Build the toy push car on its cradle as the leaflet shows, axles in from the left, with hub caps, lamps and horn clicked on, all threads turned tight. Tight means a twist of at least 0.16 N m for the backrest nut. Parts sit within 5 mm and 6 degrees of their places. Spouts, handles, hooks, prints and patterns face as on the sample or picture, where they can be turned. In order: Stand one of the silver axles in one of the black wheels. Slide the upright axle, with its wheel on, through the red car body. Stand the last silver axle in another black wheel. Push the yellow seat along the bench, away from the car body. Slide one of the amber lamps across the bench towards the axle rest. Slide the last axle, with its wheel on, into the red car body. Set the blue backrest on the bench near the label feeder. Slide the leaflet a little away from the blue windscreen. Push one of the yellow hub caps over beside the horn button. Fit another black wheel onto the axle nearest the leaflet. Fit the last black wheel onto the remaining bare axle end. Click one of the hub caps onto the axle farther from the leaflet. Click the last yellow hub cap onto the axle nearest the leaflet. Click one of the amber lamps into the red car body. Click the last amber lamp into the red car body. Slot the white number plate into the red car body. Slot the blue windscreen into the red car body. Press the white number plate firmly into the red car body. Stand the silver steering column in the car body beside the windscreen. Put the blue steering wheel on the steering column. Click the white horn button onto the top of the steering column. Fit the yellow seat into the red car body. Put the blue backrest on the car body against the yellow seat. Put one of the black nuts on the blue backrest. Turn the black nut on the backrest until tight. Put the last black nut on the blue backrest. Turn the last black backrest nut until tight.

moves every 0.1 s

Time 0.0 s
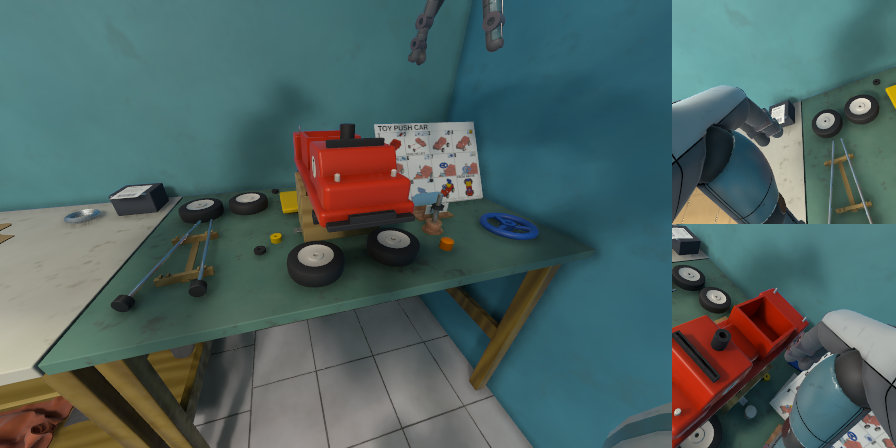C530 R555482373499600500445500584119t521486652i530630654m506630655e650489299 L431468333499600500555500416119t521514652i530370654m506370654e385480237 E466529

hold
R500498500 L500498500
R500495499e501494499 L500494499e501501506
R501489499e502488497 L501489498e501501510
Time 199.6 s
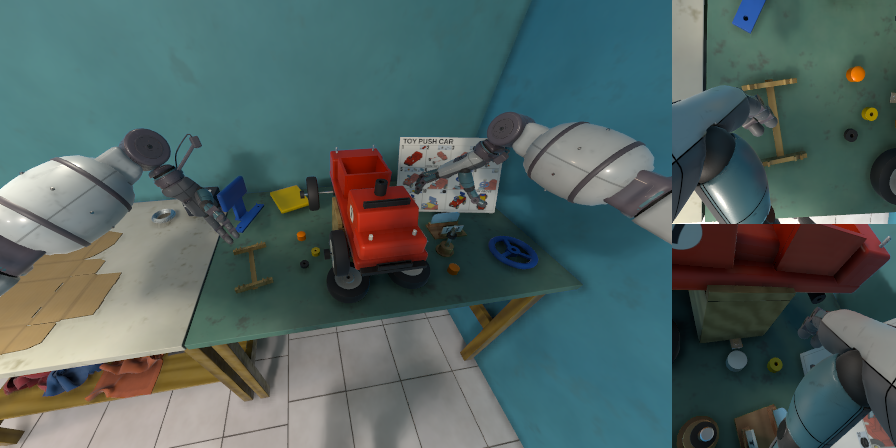C542 R599612408513599490420517558119t524458634i530660630m506661632e652563296 L433607365569550448524416451119t521528643i530356644m505356645e360579274 E491541

hold
R500500499500501501500t499503502i500497503m500497503
R500501496500504503500t499506506i500493506m500493506
R500502491500508506500t499510510i500490509m500490509
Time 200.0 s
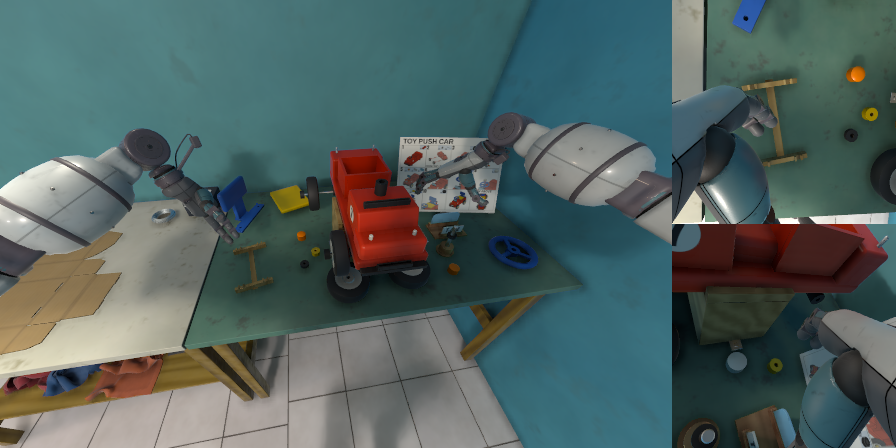C542 R598612407511599490421515560119t522458633i530658633m506658634e653563294 L433607365569550448524416451119t521528643i530356644m505356645e360579274 E491541

R501502486500512509500t500511509i500489509m500489509
R501502483501514511500t500511508i500489509m500489509
R499502481501515512500t500505504i500499500m500500499
R498501479500516512500t500496497i500502499m500501499
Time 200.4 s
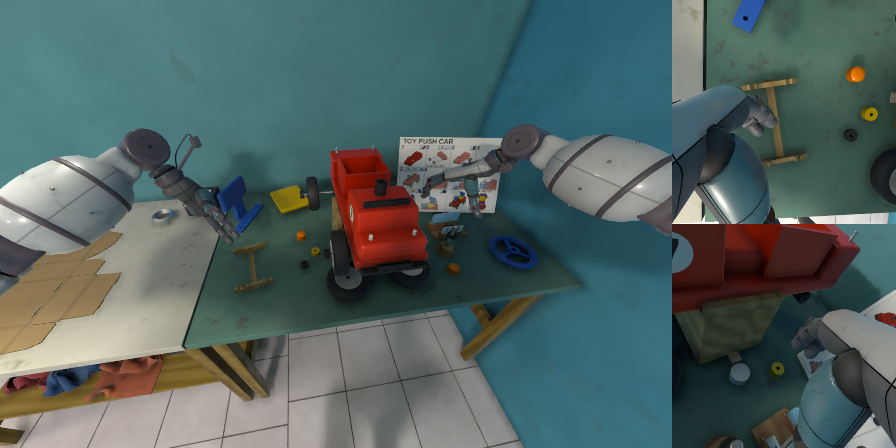C542 R597613401495599490433504574119t521471643i530646643m506646644e660563284 L433607365569550448524416451119t521528643i530356644m505356645e359579274 E491541

R497500478500516512500t500495497i500499501m500498502
R497501477500516512500t500499499i500497503m500496504
R496500475499516512500i500495504m500496504
R495499473499516511500t500503502i500497503m500498502
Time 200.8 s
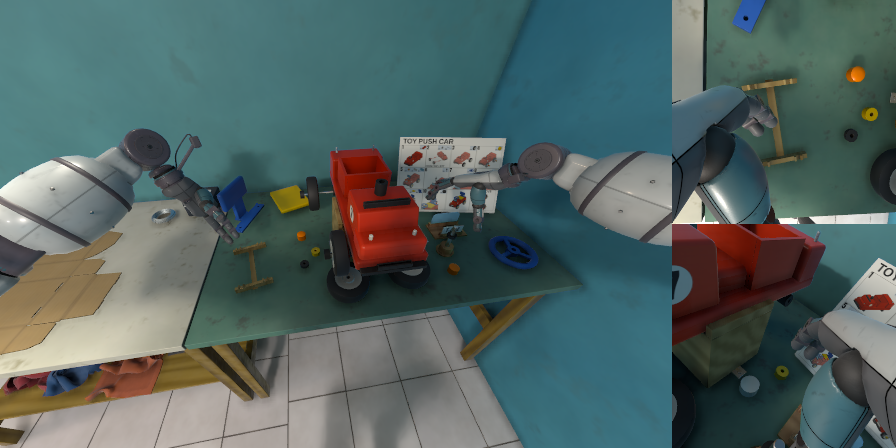C542 R595613391476597493453495588119t522468641i530645644m506645645e668558269 L433607365569550448524416452119t521528643i530356644m505356645e360579274 E491541

R494500473499516511500t500504502
R493501474499516512500
R493502476500516512500t500503501i500496501m500497500
R494504478500516511500t500499499i500500499m500500499
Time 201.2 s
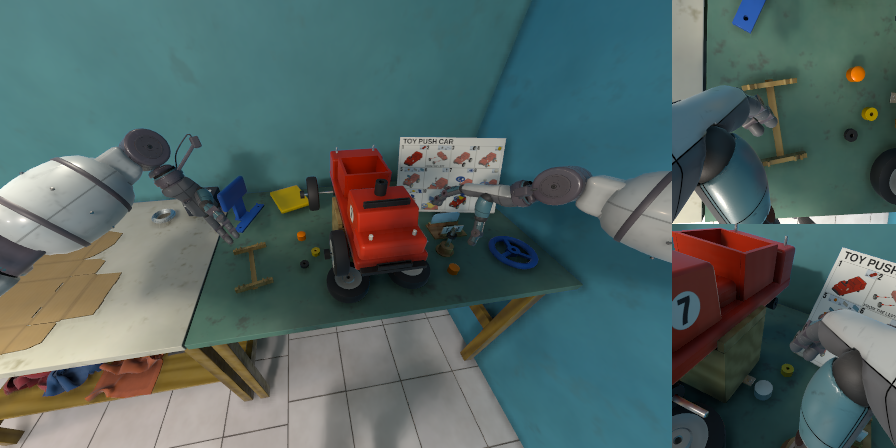C542 R592613382462592498473491596119t522472643i530643646m506644647e674551255 L433607365569550448524416451119t521528643i530356644m505356645e360579274 E491541

R493506479500516511500t500501501m500500499
R493507480499515511500i500502499m500501500
R493507481499514510500t500501501
R493507484500513510500
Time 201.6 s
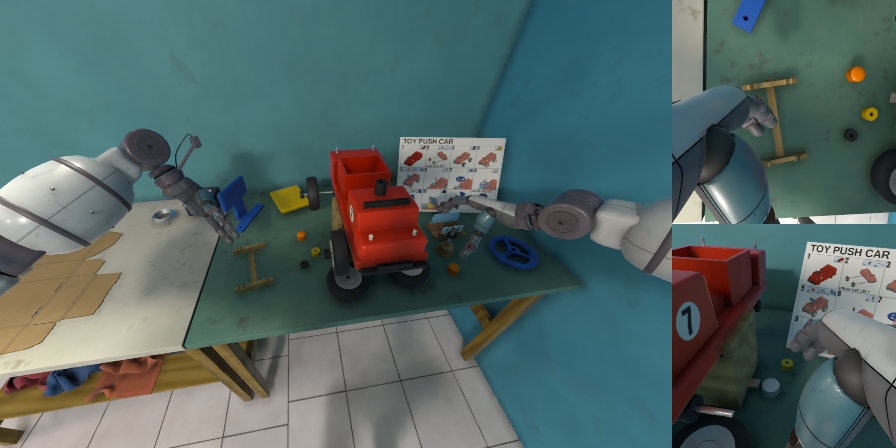C542 R589615374449585508497489599119t522473644i530643645m506644646e676544247 L433607365569550448524416451119t521528643i530356644m505356645e360579274 E491541

R493508485500513509500
R494509485499512509500
R495509485499511508500
R495511484500511508500
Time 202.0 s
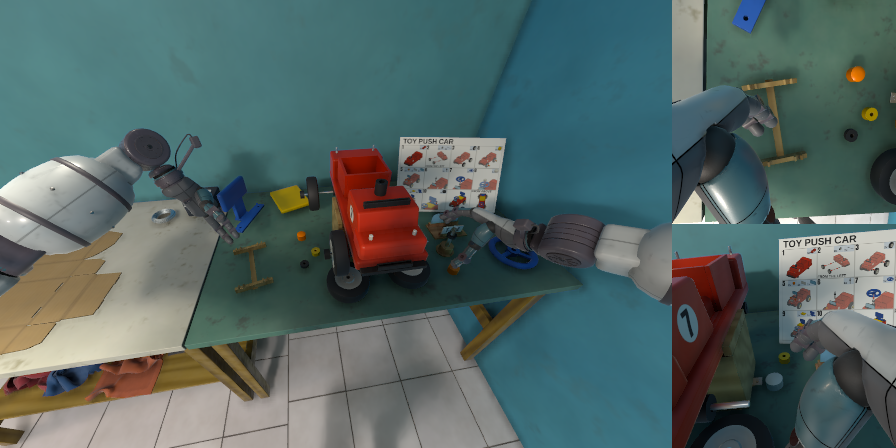C542 R586618367440577520519490598119t522473644i530643645m506643646e677541242 L433607365569550448524416451119t521528643i530356644m505356645e360579274 E491541

R495512483500512508500
R495513482499513509500
R494516480499514510500
R493520478499515511500
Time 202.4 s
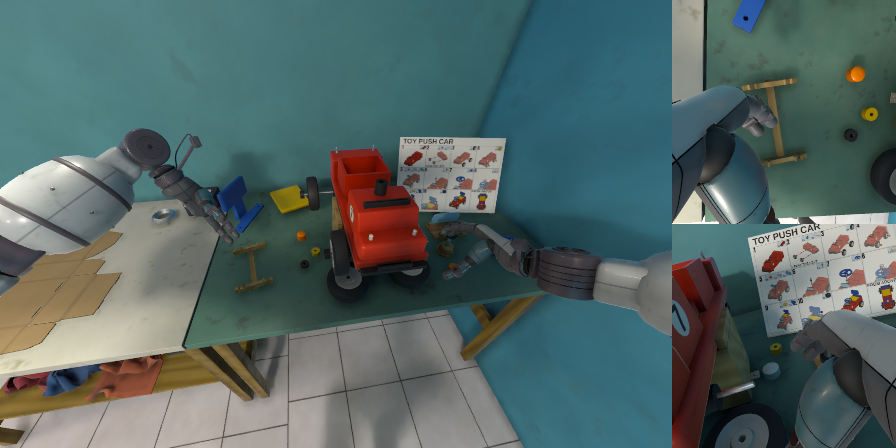C542 R583624360435569531538494592119t522473644i530643645m506643646e677541239 L433607365569550448524416451119t521528643i530356644m505356645e360579274 E491541

R490523481500514510500
R486524488500511508500
R482523499500506505500
R480521508
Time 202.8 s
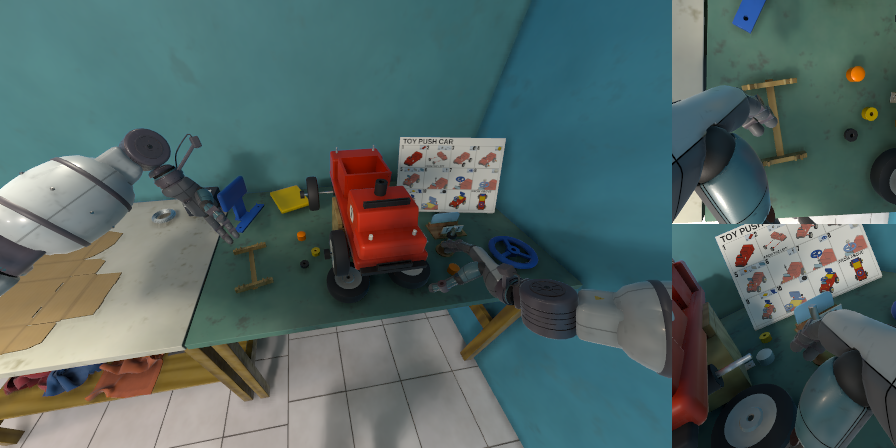C542 R578633355433561542552499585119t522473644i530643645m506643646e676547245 L433607365569550448524416451119t521528643i530356644m505356645e360579274 E491541

R483517511
R487512509
R494506504
hold
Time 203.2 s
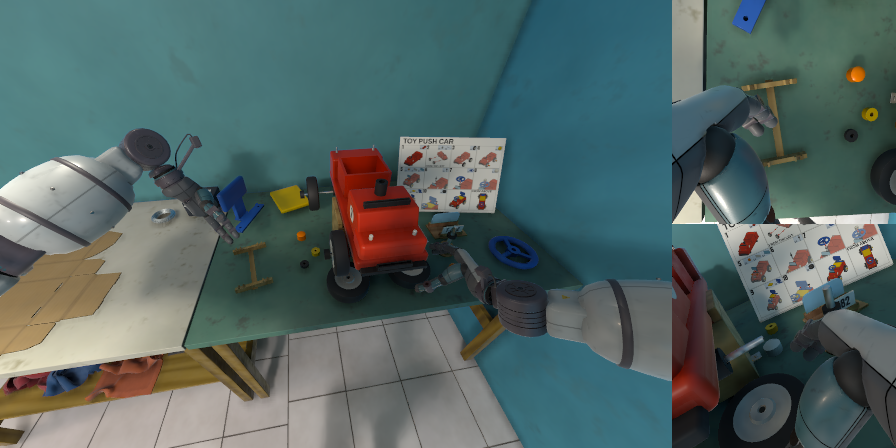C542 R572638358433561542552500585119t522473644i530643645m506643646e675553252 L433607365569550448524416452119t521528643i530356644m505356645e360579274 E491541

hold
hold
R494506505500501500500
R488513511
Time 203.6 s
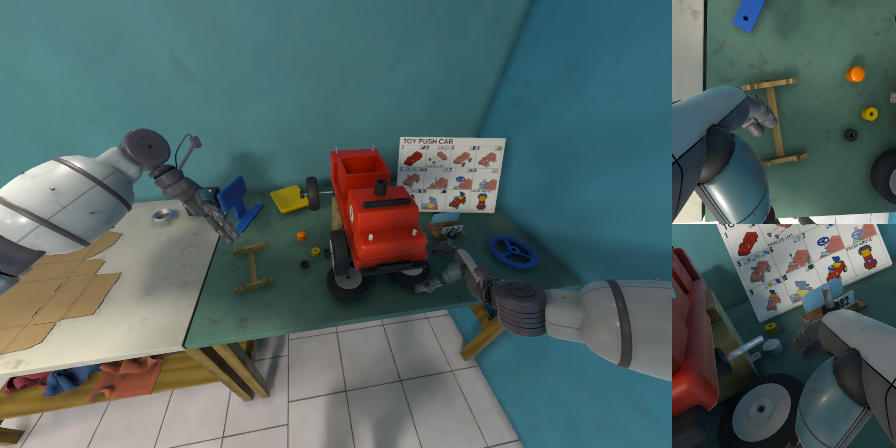C542 R572639359433561542553500585119t522473644i530643645m506643646e674554253 L433607365569550448524416451119t521528643i530356644m505356645e360579274 E491541

R484517513500501501500e491517524
R485517512e491515523
R486513510
R489511506
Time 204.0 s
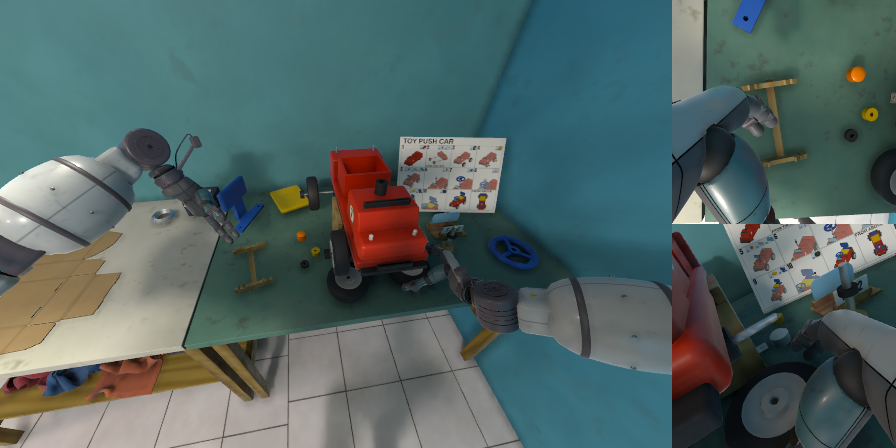C542 R565645364433560543554500584119t522473644i530643645m506643646e671561262 L433607365569550448524416452119t521528643i530356644m505356645e360579274 E491541

R494505503
hold
hold
R500500500
Rt500502501i500499501m500499501
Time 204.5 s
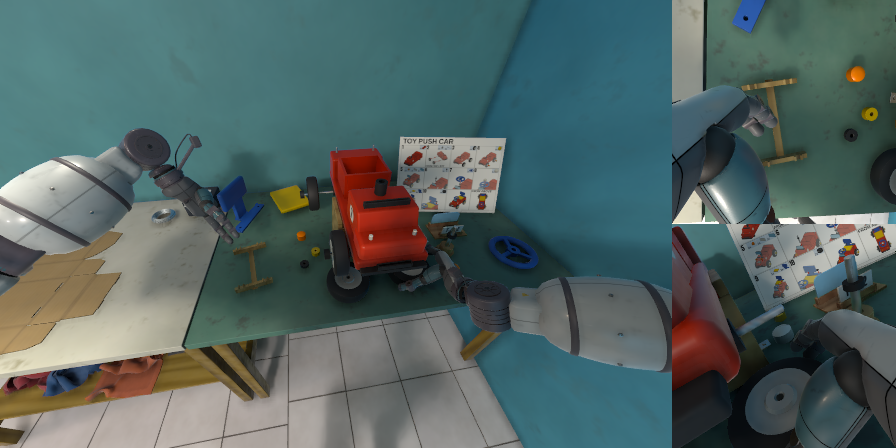C542 R564647365433560543554500584119t522473644i530643645m506643646e670563264 L433607365569550448524416451119t521528643i530356644m505356645e360579274 E491541

Rt500505503i500496503m500495503
hold
Ri500495503m500495503
Ri500495503m500496503
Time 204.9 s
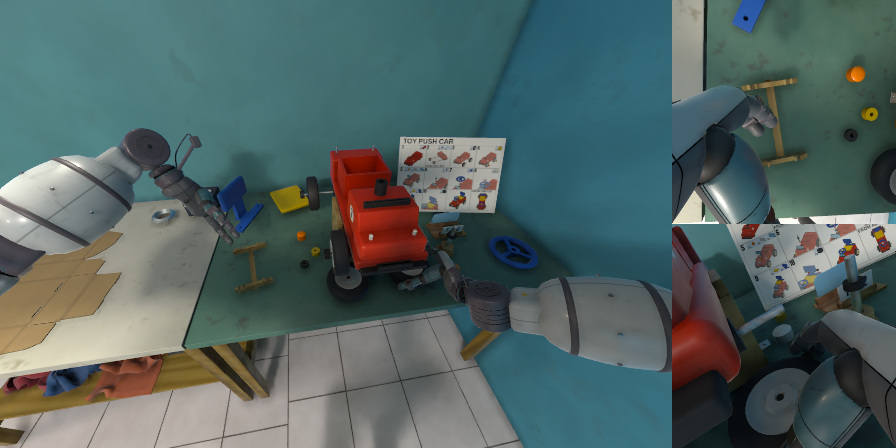C542 R564647365433561543554500584119t521477647i530638648m506638650e670563264 L433607365569550448524416451119t521528643i530356644m505356645e360579274 E491541

Ri500495503m500496503
Rt500502501i500496503m500496503
Rt500504503i500496503m500495503
Rt500505503i500495503m500495503
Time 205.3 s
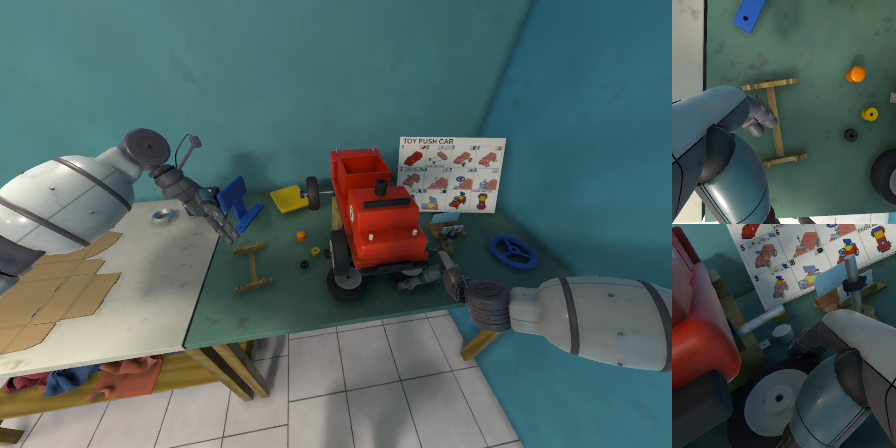C542 R564647365433561543554500584119t521479649i530635651m506633653e670563264 L433607365569550448524416451119t521528643i530356644m505356645e360579274 E491541

Ri500497501m500494501
Rt500501499m500494500
Rt500509503i500493503m500498500
Rt500518505i500488504m500496501
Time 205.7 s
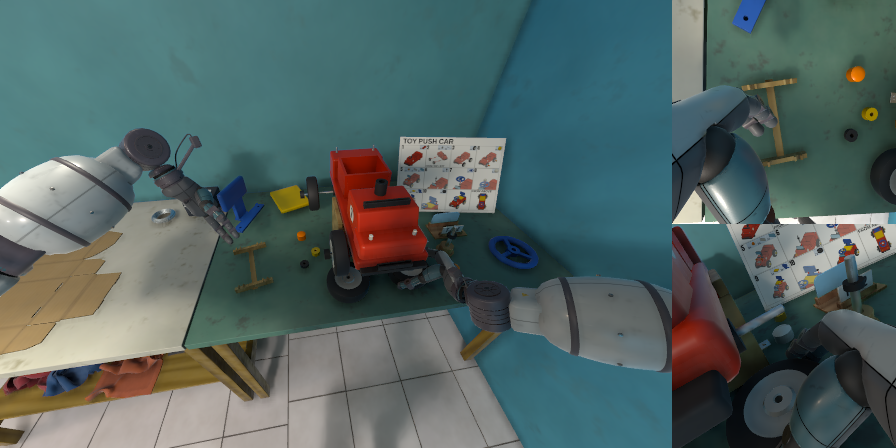C542 R564647365433561543554500584119t522479648i530633652m506629654e670563264 L433607365569550448524416451119t521528643i530356644m505356645e360579274 E491541

Rt500527507i499484505m500494502
Rt500529506i499481505m500491501
Rt500526505m500490501
Ri499479506
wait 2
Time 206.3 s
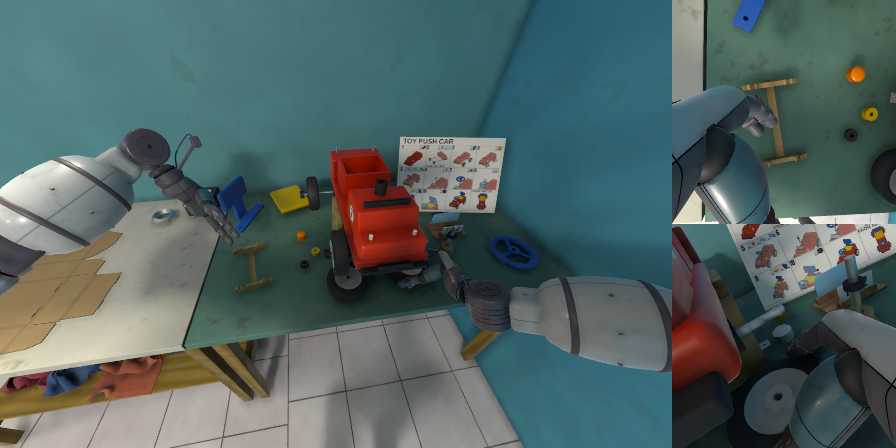C542 R564646365433561543554500584119t522484651i531635652m506631654e670563264 L433607365569550448524416451119t521528643i530356644m505356645e360579274 E491541

Lt506497502i501498499m500499500
Lt540473507i502489494m500492500
Lt571436497i505478486m500477496
Lt574401474i506473480m501468489
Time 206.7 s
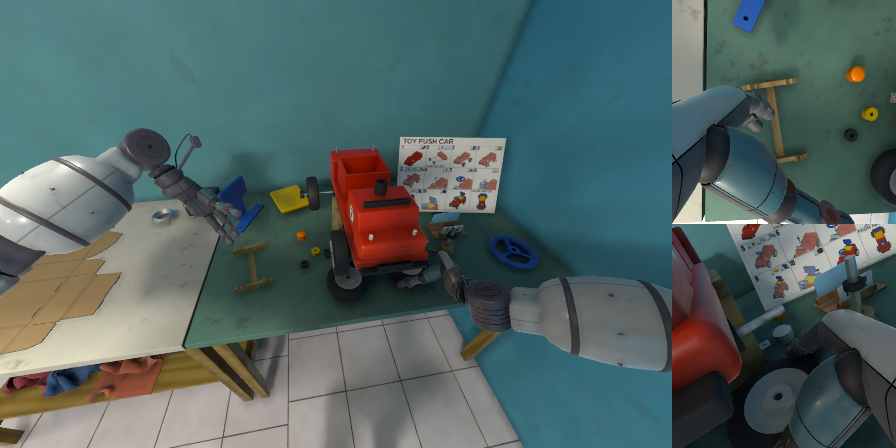C542 R564646365433561543554500584119t522484651i531635652m506631654e670563264 L433607365569550448524416451119t575491648i533341636m505340644e360579274 E491541

Rt499524504m500489501 Lt536384450i505482486m501465482
Lt486398447i503489490
Lt468439468i502494493m500489491
Lt475476491i499500500m500500499
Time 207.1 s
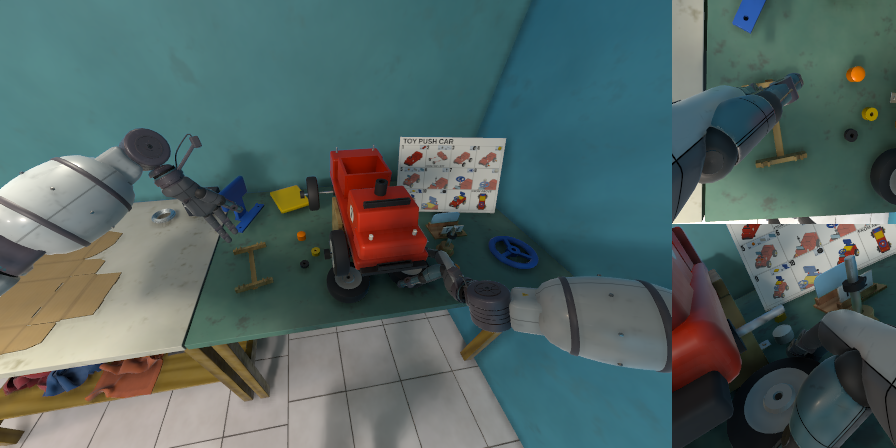C542 R564646365433561543554500584119t522485651i531635651m506631654e670563264 L433607365569550448524416452038t582376592i537325621m506311627e360579274 E491541

Rt498523504m500488501 Lt490505509i492526522m499528520
Lt491525516i487568537m499586525
Lt478542515i491602529m501623487
Lt459551503i496589511m503603451
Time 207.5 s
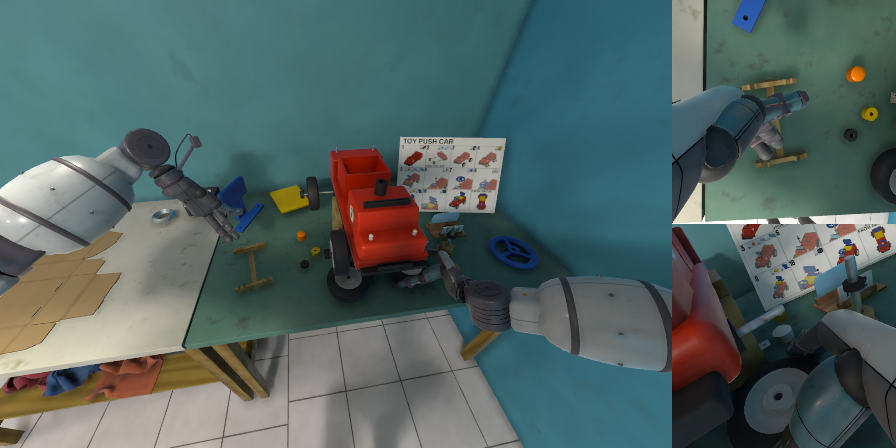C542 R564646365433561543554500584119t522484651i531635652m506631654e670563264 L433607365569550448524416452000t580393605i525403659m507419641e360579274 E491541

Lt452547497i501554497m503551446
Lt452551495i502522495m501512472
Lt456549490i501508498m501503491
Lt460548488i500506499m500500494
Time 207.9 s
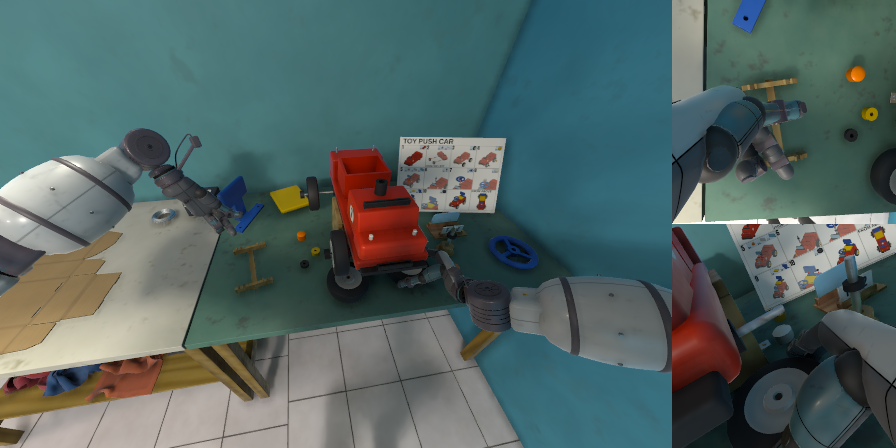C542 R564646365433561543554500584119t522484651i531635652m506631654e670563264 L433607365569550448524416451000t572397613i524431656m508446597e360579274 E491541

Lt460549487i499504499m500500495
Lt461549486i499505499
Lt463547488i498506498
Rt498522504 Lt464547488i497505498
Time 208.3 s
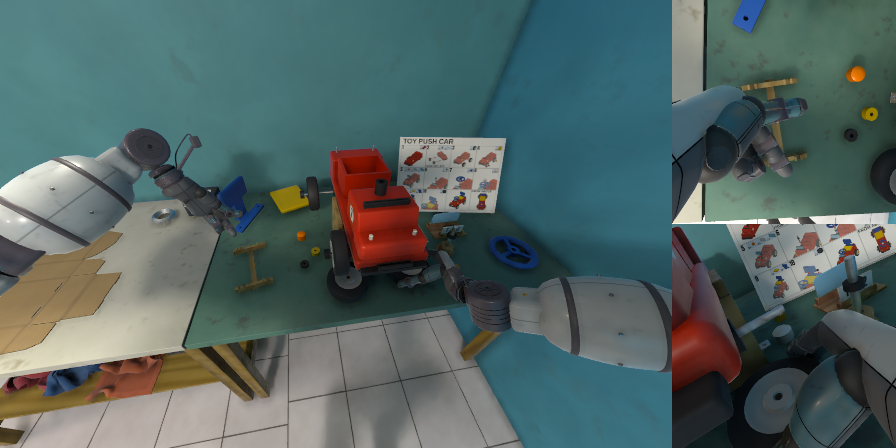C542 R564646365433561543554500584119t522484651i531635652m506631654e670563264 L433607365569550448524416451000t578394608i524428657m508446593e360579274 E491541

Lt461550488
Lt458551494i496503498
Lt457552495
Lt455554495i496501498
Lt455555494i496501499
R504498498 L502502506500498499500t457554495i497500499
R512494493 L506505517500494498500t457554494
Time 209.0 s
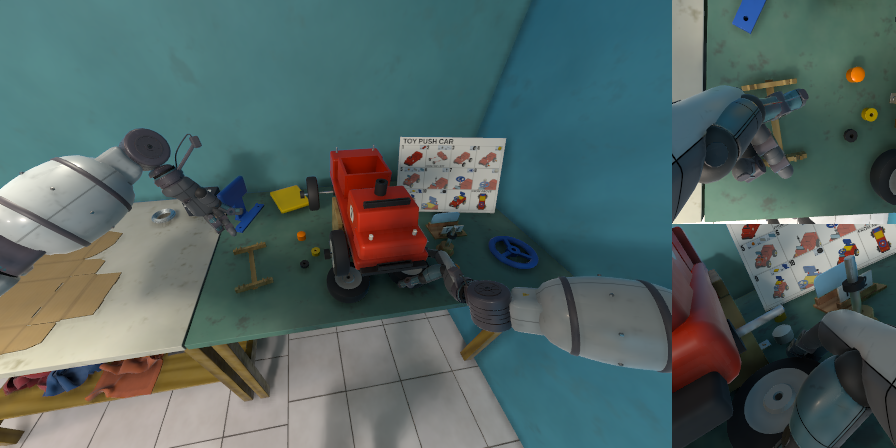C542 R564646365433561543554500584119t521484651i531635652m506631654e670562263 L433607366570549449524416452000t581393604i524430656m508446593e360580274 E491541

R520488488t498521504i499477506m501488501 L510509529499489496500t457554494i497500499
R526484484 L514512539499485494500t455556493i497499499
R529483482 L516515545499483493500t454556493i498499499
R530485481 L518515548499482493500t456555493
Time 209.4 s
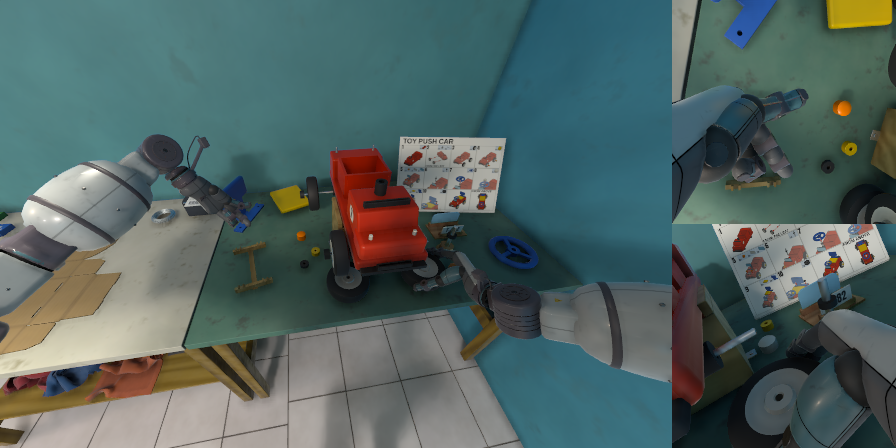C542 R574641358433561543554500584119t520484650i531634652m506631654e675554252 L439611381582543462526413458000t581393604i524429656m508446593e367584281 E491541

R527490483t501522505i498478506m500488502 L517514545499483494500t455555493
R523496486 L514512537500486495500t455555494e516506513
R519499488 L511510530500488496500t455555494i499500499
R518497489e503490480 L510509529500488496500t453556492e507502504
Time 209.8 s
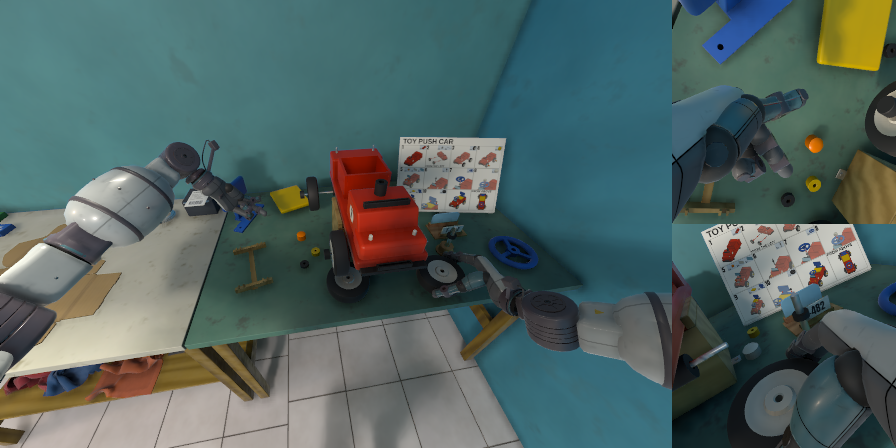C542 R584638352433560543554500584119t519482650i530633652m506630655e677546242 L445616398591535479527410465000t581393604i524429657m508446593e375587287 E491541

R517486493499501501500e504490474 L514513536500485495500t453557492i499499499e518510513
R515472499498502502500 L516514544499483494500t454555493
R517466511495503505500t502524506i499480505m501490501 L519513545499483494500t454555493
R520468521491505508500 L517515543499483495500t454555492
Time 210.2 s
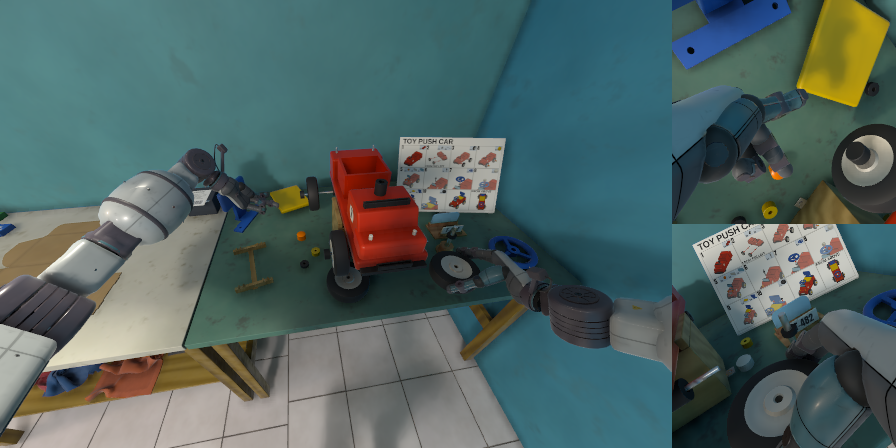C542 R591629352432560542556505583119t520482650i530632653m506629655e678540232 L452621416596528499526408472000t581393604i524429657m508446593e385591295 E491541

R519469526490506510500 L517513539499484495500t452557492
R516471526490507510500 L519511534500486495500t452557492i500500499
R516472527490508510500t503525506i498482505m500491501 L522509528500489496500t454555493
R514473528490508511500 L526506518500493498500t454555493
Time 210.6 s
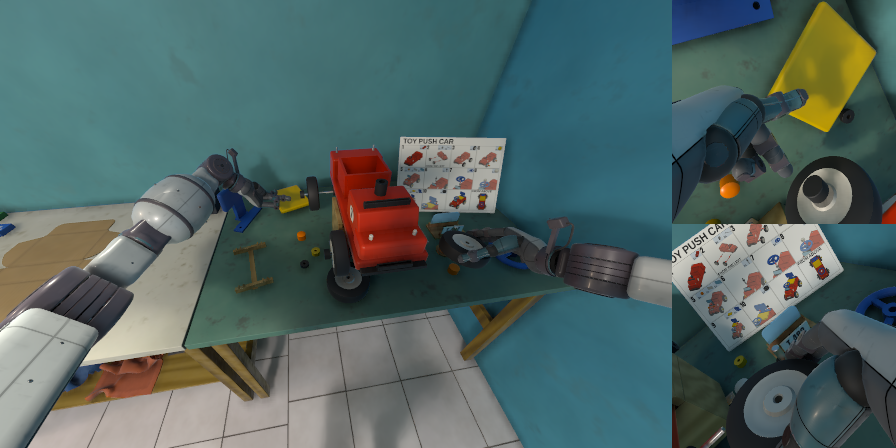C542 R599617362427556540561525575119t520481650i530632653m506629655e678536231 L460625431596521516524406477000t581393604i524429657m508446593e395593301 E491541

R512476529489508512500e498492514 L528502510t453556492e513500508
R508479530489509512500e498497518 L526501504t452557492
R505483530489509512500 L520500503t451557491
R500486530489509513500 L511500502t453555493
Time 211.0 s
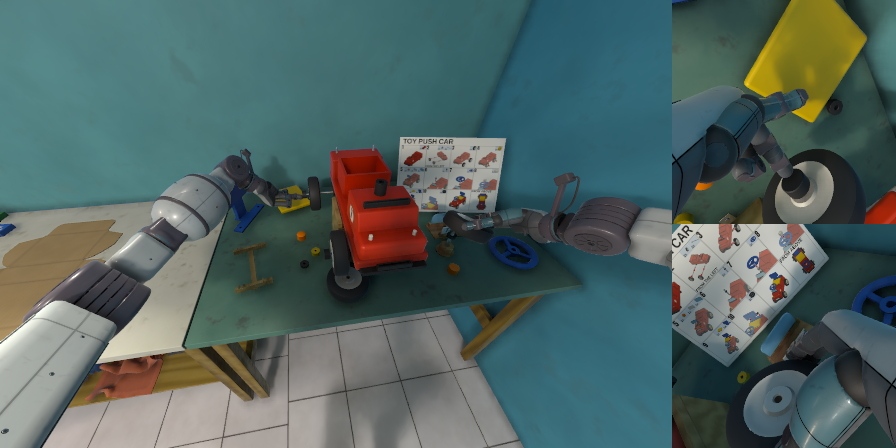C542 R602608375423549541563547562119t521481650i530633652m505629655e677535238 L471626434596520519524406478000t581393604i524429657m508446593e400594304 E491541

R497490529488509513500 Lt451557492i500502499
R493494529488509513500 Lt453555493i501504499
R491496530489509513500 Lt453556490i501505499
R489498531490509512500 Lt458554485i500503499
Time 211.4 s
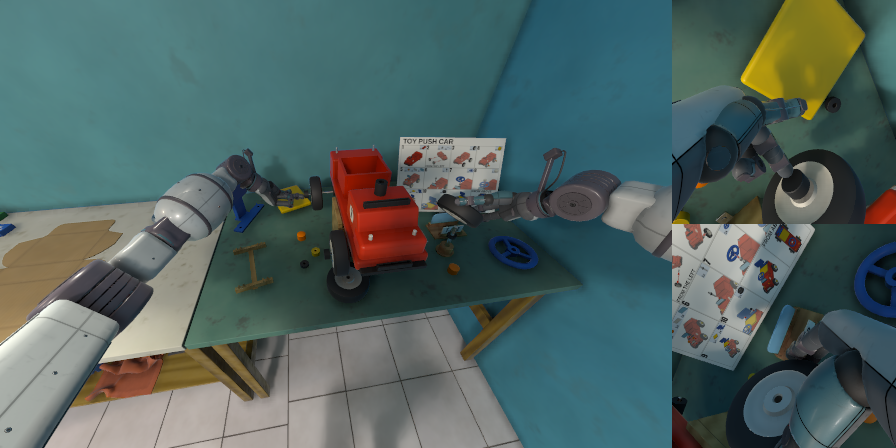C542 R600604387419541543558569544119t521481650i530633652m505629655e676545249 L472626434596521519525406478000t575396611i524429657m508446593e401594304 E491541

R487500531489509512500 Lt460553484i499501500
R485501532489509513500 Lt460553484
R483503532489509513500 Lt462551486
R481505533490509512500 Lt461553485i499503499
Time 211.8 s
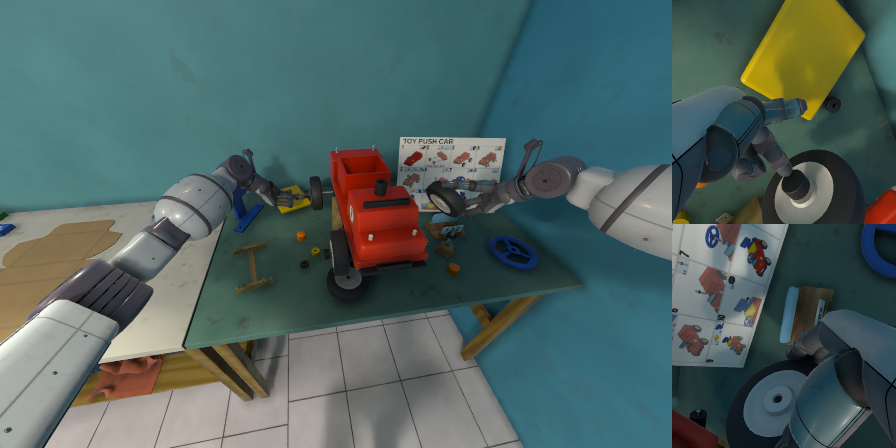C542 R594604401418533547548584525119t521481650i530633652m505629655e671558263 L472626434596521519525406478000t576395610i524427657m508446593e401594304 E491541

R479507533490510512500e482525535 Lt460553486i498504499
R477510534490510512500e479523537 Lt458553492
R476512535490510512500t500525505i499481505 Lt457554494i498502499
R475516535490510512500 Lt456554494
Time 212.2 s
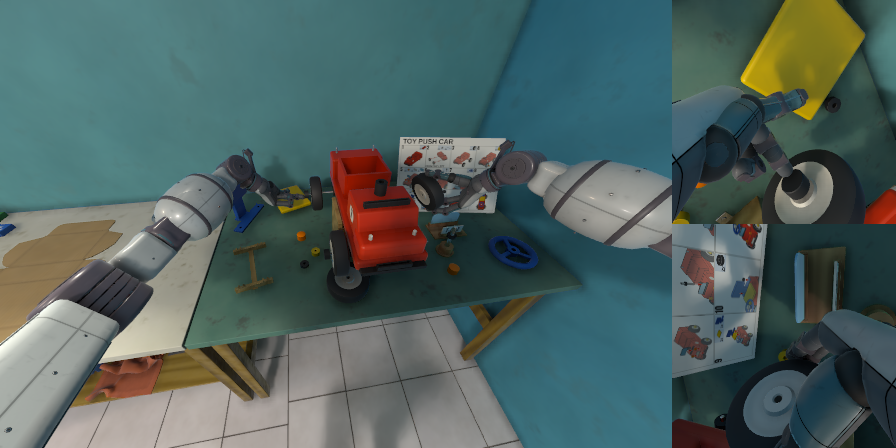C542 R584608416420526554534594505119t522481650i530632653m505629655e662568278 L472626434596521519525406478000t581393604i524428657m508446593e401594304 E491541

R475518535489511512500 Lt454556492
R474519536490511512500 Lt454556492i499503499
R474519535490510511500i499478506m501488501 Lt455555493
R476520531491509510500e470516531 Lt455555493
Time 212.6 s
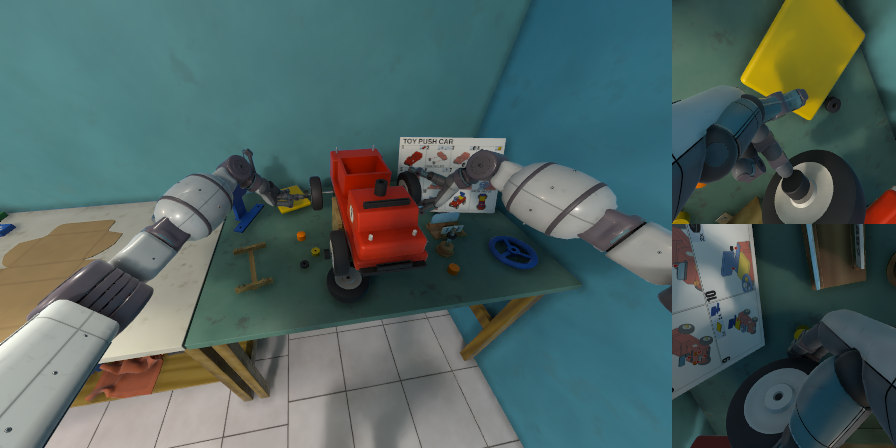C542 R575614429423521561518598489119t522484651i530635652m506631655e649579293 L472626434596521519525406478000t581393604i524429656m508446593e401594304 E491541

R479518529492508508500e471512528 Lt455555493
R482517530494507506500e470511527 Lt455555493i499502500
R485516530495505505500e470510526 Lt453557492
R490512526 Lt453557492
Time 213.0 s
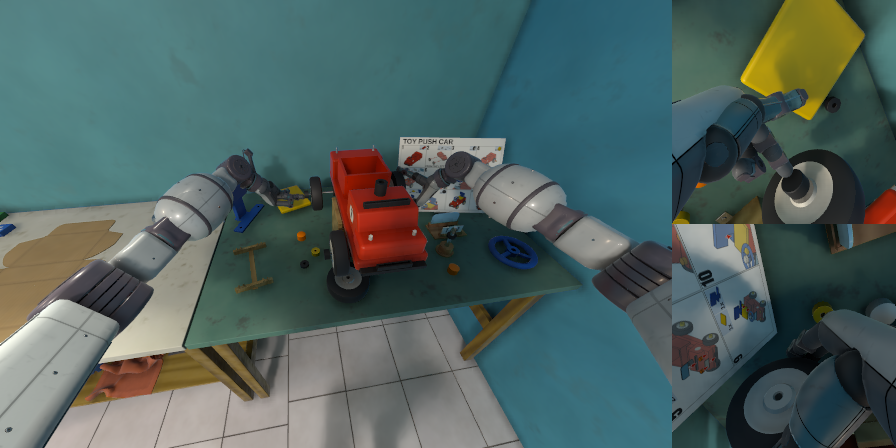C542 R566622444427519566504597476119t522484651i530635652m506631655e637584305 L472626434596521519525406478000t581393604i524428657m508446593e401594304 E491541

R496506519t499521504i499477506 Lt454555493i500503499
R499501509 Lt454556493i500502500
R501499502500501500500 Lt454555493i500502500
Lt452557492i500503499
